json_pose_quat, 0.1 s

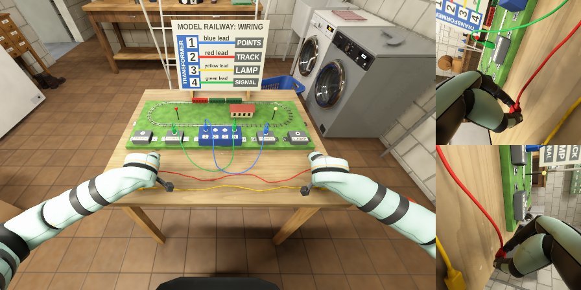R 490 -352 45, 10 -62 -78, 99 13 2, 2, tips 13 27 104, 13 47 106, 6 37 54. L 479 226 44, 6 38 -92, -100 6 -4, 3, tips 13 -28 104, 13 -50 105, 5 -37 57. Base. Head 0 40. Camera 151 -1 550, 66 0 -75, 0 -100 0
{"right": {"position": [0.490, -0.352, 0.045], "rotation": [0.255, 0.624, 0.709, -0.210], "gripper": 0.002, "thumb": [0.013, 0.027, 0.104], "index": [0.013, 0.047, 0.106], "middle": [0.006, 0.037, 0.054]}, "left": {"position": [0.479, 0.226, 0.044], "rotation": [0.154, -0.675, 0.712, 0.119], "gripper": 0.003, "thumb": [0.013, -0.028, 0.104], "index": [0.013, -0.050, 0.105], "middle": [0.005, -0.037, 0.057]}, "base": [0.000, 0.000, 0.000], "head": [0.002, 0.704]}

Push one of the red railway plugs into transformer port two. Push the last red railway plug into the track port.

{"right": {"position": [0.502, -0.326, 0.073], "rotation": [0.205, 0.644, 0.720, -0.160], "gripper": 0.001, "thumb": [0.016, 0.040, 0.100], "index": [0.015, 0.034, 0.101], "middle": [0.006, 0.038, 0.053]}, "left": {"position": [0.490, 0.230, 0.064], "rotation": [0.116, -0.698, 0.704, 0.060], "gripper": 0.000, "thumb": [0.014, -0.033, 0.102], "index": [0.014, -0.044, 0.103], "middle": [0.005, -0.037, 0.055]}}
